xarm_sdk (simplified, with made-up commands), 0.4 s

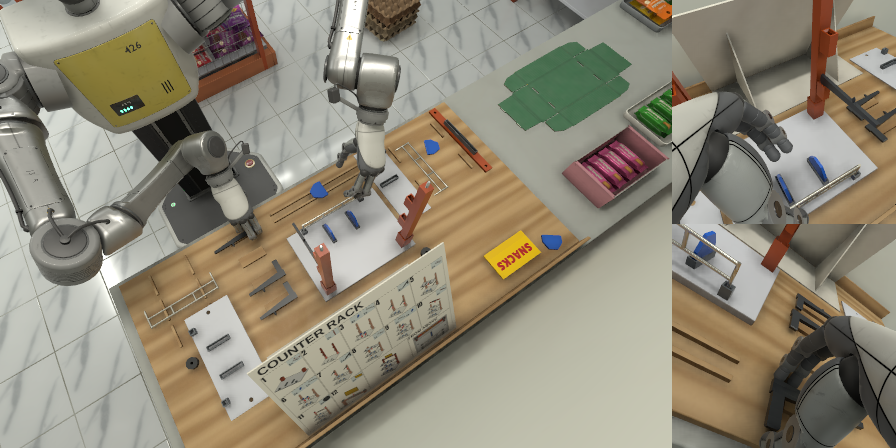R 469 63 808, 7 -1 -100, 99 -12 7, 52, tips 13 14 134, 25 81 135, 7 83 135, -11 43 71. L 574 298 976, -22 -39 -89, -97 19 16, 57, tips 13 -14 134, 26 -87 135, 7 -88 136, -11 -44 71. Base. Camera 920 67 1701, -33 19 -92, 54 84 -2
right.set_servo_cartesian([468.9, 62.8, 808.0, 175.8, -0.2, 82.9])
right.set_gripper_position(422)
right.move_thumb(12.6, 14.2, 133.6)
right.move_index(25.3, 80.9, 135.3)
right.move_middle(6.9, 82.9, 135.5)
right.move_ring(-10.6, 43.4, 71.4)
left.set_servo_cartesian([574.1, 298.5, 975.9, 169.7, -24.9, -96.6])
left.set_gripper_position(471)
left.move_thumb(12.6, -13.9, 133.9)
left.move_index(25.6, -87.5, 135.5)
left.move_middle(7.4, -87.7, 135.7)
left.move_ring(-10.6, -43.8, 71.1)
base.move(0.0, 0.0, 0.0)

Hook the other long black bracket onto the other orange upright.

right.set_servo_cartesian([468.8, 62.8, 807.2, 175.7, -0.2, 82.9])
right.set_gripper_position(381)
right.move_thumb(13.1, 18.2, 133.7)
right.move_index(25.3, 74.3, 135.4)
right.move_middle(7.0, 81.9, 134.9)
right.move_ring(-10.6, 43.4, 71.0)
left.set_servo_cartesian([574.1, 298.6, 976.0, 169.7, -24.9, -96.6])
left.set_gripper_position(473)
left.move_thumb(12.5, -14.2, 133.8)
left.move_index(25.5, -87.6, 135.5)
left.move_middle(7.4, -88.1, 135.7)
left.move_ring(-10.6, -43.8, 71.2)
